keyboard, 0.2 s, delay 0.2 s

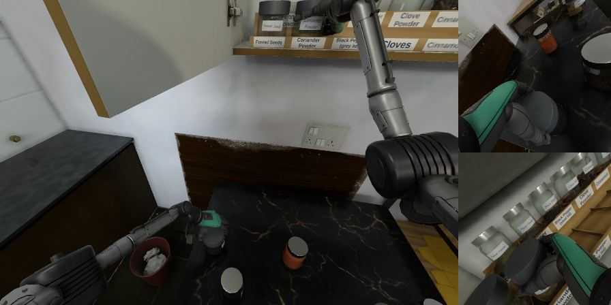R 248 -15 663, -44 25 86, 89 -3 46, 85, tips 17 -8 124, 21 91 125, 3 93 125, -14 93 122, -28 87 109. L -66 720 393, 0 100 0, -95 0 -30, 89, tips 15 7 124, 21 -98 125, 4 -96 125, -13 -95 121, -28 -94 107. Base. Head 0 36. Camera 1469, 0 59 81, 100 0 0

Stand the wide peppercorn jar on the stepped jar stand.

R> x15 L> x20 thumb 1 -25 -4 index 0 14 -2 middle 0 7 0
